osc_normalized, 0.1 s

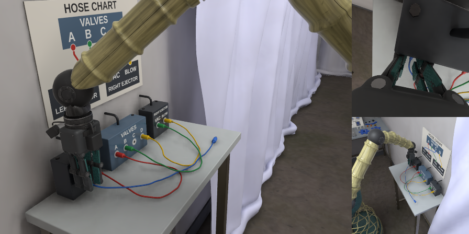R 781 54 958, -2 1 -100, -6 -100 -1, 22. Camera 305 540 1384, 40 -83 -38, -91 -42 -2

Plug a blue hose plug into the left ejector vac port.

[-0.001, 0.001, -0.001, 0.000, 0.000, 0.000, 0.51]
